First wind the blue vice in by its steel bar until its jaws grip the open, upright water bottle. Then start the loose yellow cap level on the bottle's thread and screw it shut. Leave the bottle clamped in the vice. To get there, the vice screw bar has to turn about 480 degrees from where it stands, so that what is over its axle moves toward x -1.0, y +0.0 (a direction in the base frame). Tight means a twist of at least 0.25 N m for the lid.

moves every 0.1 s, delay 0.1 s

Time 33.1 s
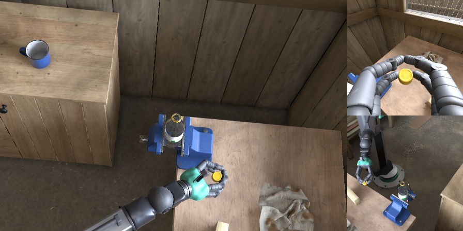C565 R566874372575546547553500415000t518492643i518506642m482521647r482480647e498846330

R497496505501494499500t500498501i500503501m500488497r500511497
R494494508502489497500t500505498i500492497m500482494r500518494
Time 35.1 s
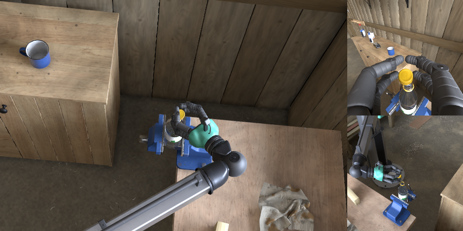C565 R533861420433524570572500569000t518492643i518506642m482521647r482480647e554846366

R492501514499486499500t500498501i500503502m500488497r500513496
R495501509499491499500t500494502i500509503m500494498r500507498
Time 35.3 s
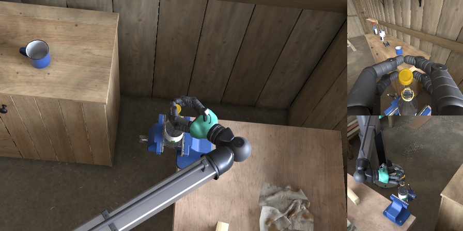C565 R530861423425525561563500577000t518492643i518506642m482521647r482480647e556846373

Ri500507503m500493498
R499500500500499500500t500501499i500499499m500486495r500514495
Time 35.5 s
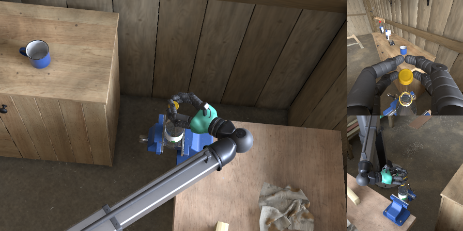C565 R530862425422526557559500581002t518490644i518508643m482522647r482480647e557846375

Rt500507497i500490496m500480493r500519493
hold
